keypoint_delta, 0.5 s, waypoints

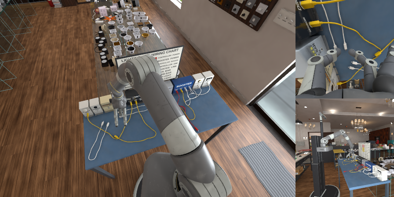R -202 883 523, -4 100 -3, 11 -2 -99, 22, tips 0 -23 176, 30 125 156, 0 21 178, -30 125 156. Base. Head 5 54. Camera 968, 0 81 59, 100 0 0

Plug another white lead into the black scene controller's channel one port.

R488516488488497514506501509t500499500i500500500m500500500r500500500
